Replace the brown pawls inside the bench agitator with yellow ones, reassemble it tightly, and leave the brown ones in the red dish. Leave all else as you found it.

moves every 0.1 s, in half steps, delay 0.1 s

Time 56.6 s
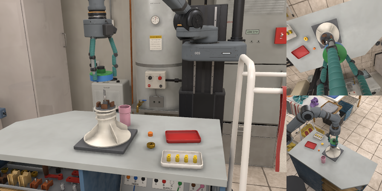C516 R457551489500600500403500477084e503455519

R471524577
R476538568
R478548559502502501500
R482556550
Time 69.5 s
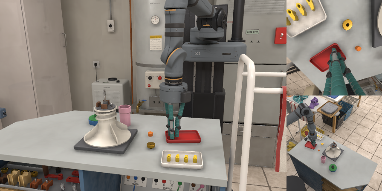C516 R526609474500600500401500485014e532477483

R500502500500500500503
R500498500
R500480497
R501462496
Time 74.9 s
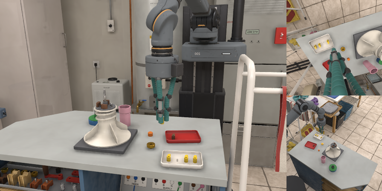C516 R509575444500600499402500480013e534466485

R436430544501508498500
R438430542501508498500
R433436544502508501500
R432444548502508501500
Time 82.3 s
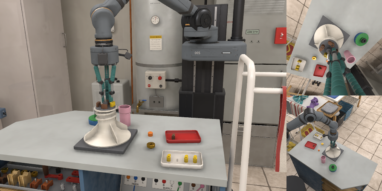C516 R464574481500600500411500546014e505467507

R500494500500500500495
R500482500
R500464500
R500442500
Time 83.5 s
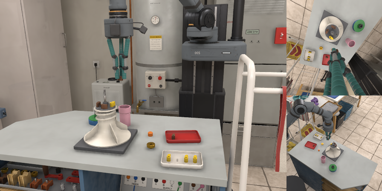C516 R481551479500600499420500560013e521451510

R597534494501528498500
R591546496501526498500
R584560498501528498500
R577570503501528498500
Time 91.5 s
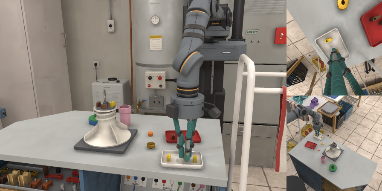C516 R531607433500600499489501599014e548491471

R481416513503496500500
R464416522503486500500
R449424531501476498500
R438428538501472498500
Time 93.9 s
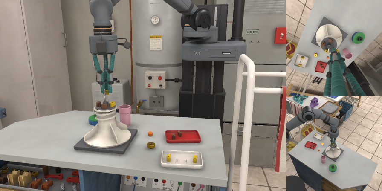C516 R464568481501600500411500546013e506464508

R501504498
R502500501
hold
R500502500
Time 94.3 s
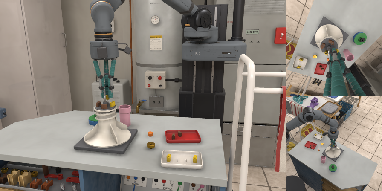C516 R464569481500600500411500547013e506464508

R500504500
R500508500
R500510500
R500510500
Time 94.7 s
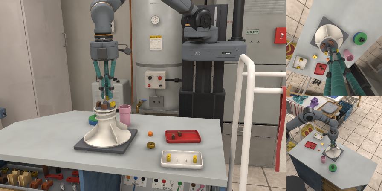C516 R464570481500600500411500547013e506465508

R500508500
R500508500
R500508500
R500510500
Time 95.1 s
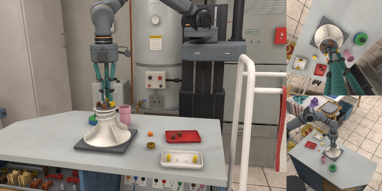C516 R464573481500600500412500547013e505466507

R500510500
R500508500
hold
hold
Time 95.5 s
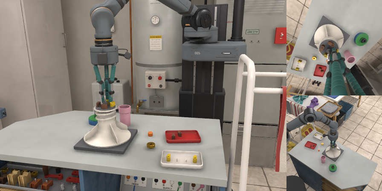C516 R464574481500600500412500547013e505467507

R500500500500500500510
R500500500500500500505
hold
hold
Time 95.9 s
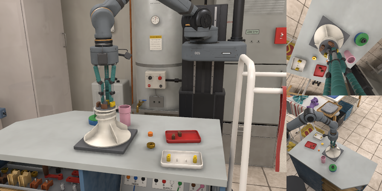C516 R464574481500600500412500547019e505467507

R500492500
R500472500
R500446500
R500426500
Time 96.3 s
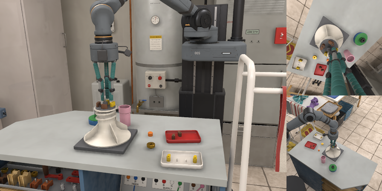C516 R464568481500600500412500547019e506464508

R500422497500504500500
R499442492501516498500
R497464485501534498500
R496486476501560498500
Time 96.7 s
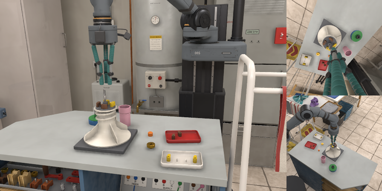C516 R464555480500600500416500554019e509459510

R495496468500580500500
R495500462500588500500
R493504464500586500500
R493510471500576500500
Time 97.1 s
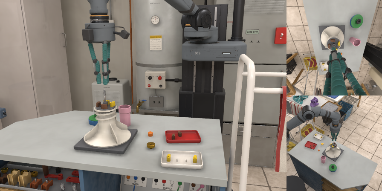C516 R463554472500600500461500592019e508463506

R495524481499560502500
R498548490499532502500
R500566497
R498566499
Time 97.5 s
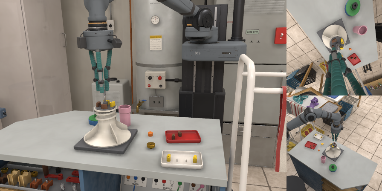C516 R462564469500600500496500600019e506471502

R500552500
R500524500
hold
hold
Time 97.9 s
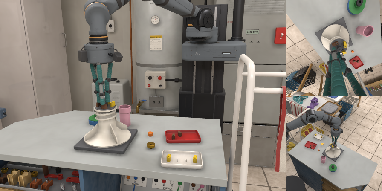C516 R462571469500600500496500600019e506474501

R500500500
hold
R500502500
R499504502
R499504502
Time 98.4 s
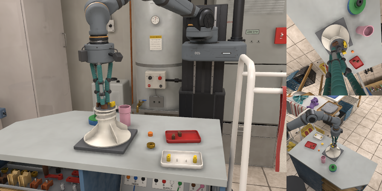C516 R462571469500600500496500600019e506474501

R500504500
R500504500
R500506500
R500508500
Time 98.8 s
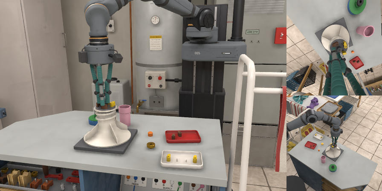C516 R462572469500600500496500600019e506475501

R500510500
R501510498
R501506498
R498502499
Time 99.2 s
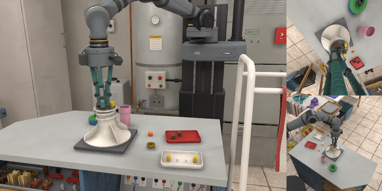C516 R462574469500600500496500600019e505476500

hold
R498500499
R498500499
hold
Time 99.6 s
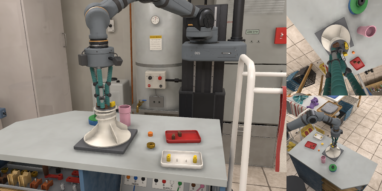C516 R462574469500600500496500600019e505476500

hold
R500500500500500500491
hold
hold
hold
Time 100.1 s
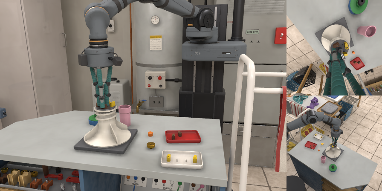C516 R461574469500600500496500600015e505476500

hold
R500500500500500500495
R500496500
R500486500
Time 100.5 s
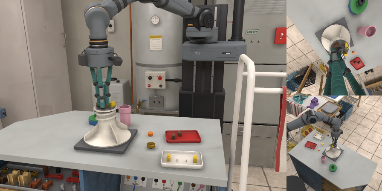C516 R461574469500600500496500600014e505476500

R500472500
R500454500
R499436502
R502420501
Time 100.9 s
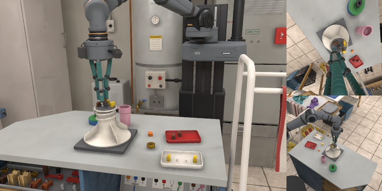C516 R461566469500600500496500600014e506473501

R509420502500496500500
R527440504501490498500
R551468508501482498500
R578488509501474498500
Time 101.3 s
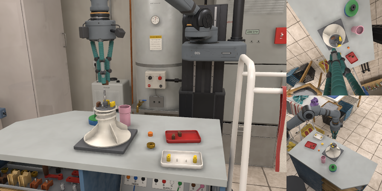C516 R467551470500600499488501599014e513461504

R595500513503470500500
R602508514503468500500e581458504
R602516514501470498500e576470502
R598528510501470498500
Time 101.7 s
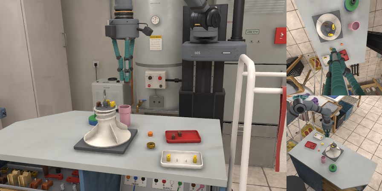C516 R489553472500600499466501594014e530452506

R591542505501468498500
R584552501501468498500
R580562500501468498500
R575568499500470500500
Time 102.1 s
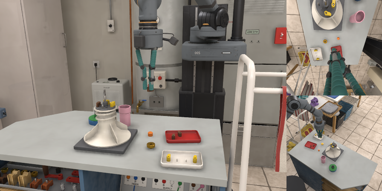C516 R506562473500600500446500584014e538450504

R575570497500470500500
R573568495500470500500
R574570498500468500500
R574572498500468500500
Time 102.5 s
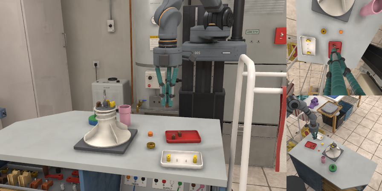C516 R522578473500600500428500569014e544454498

R567572497500472500500
R554580497500476500500
R540580499498480499500
R523568498
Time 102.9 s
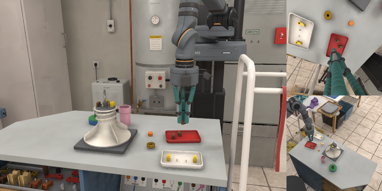C516 R536595472500600501415500553013e547464489

R508548499
R502524501
hold
hold
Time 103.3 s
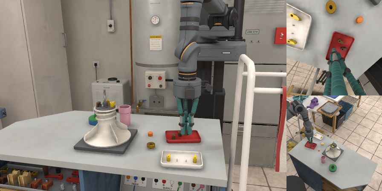C516 R537604472500600500414500551013e546473485

hold
R500514500
R500528500
R500526500
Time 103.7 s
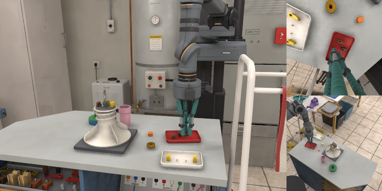C516 R537606472500600500414500551013e545474485

R500516500
hold
R500502500
hold
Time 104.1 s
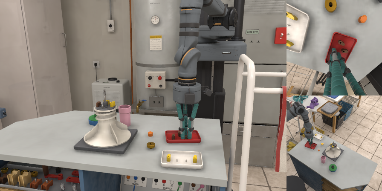C516 R537609472500600500414500551013e545477483

hold
R500500500
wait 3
R500500500500500500510
R500500500500500500505
hold
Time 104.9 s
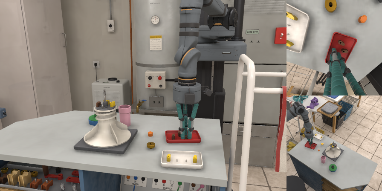C516 R537609472500600500414500551014e545477483

hold
R500494500
R500480500
R501466496
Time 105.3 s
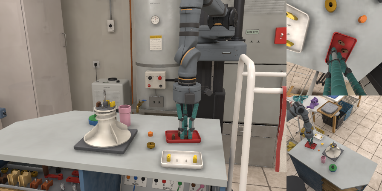C516 R537608472500600500414500551019e545477484

R502458488
R501458480502494501500
R500464469502478501500
R500472456500464500500
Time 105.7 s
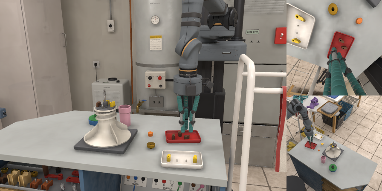C516 R538600470500600500413500549019e548470485

R502484447501456498500
R500492436500452500500
R502494419500450500500
R502496412500448500500
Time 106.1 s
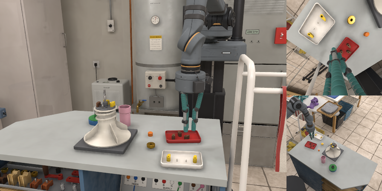C516 R538595459500600500402500520019e551469482

R503498414498448499500
R501500429498450499500
R500506443498450499500
R501516454497454500500
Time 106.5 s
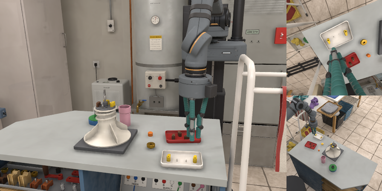C516 R538595439500600501403500476019e552477473

R501528464497468500500
R500536474498482499500
R500542484
R501536493497498500500
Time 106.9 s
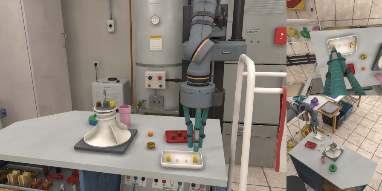C516 R539600433500600501410501456019e551483470

R500518497
hold
R500500500
hold
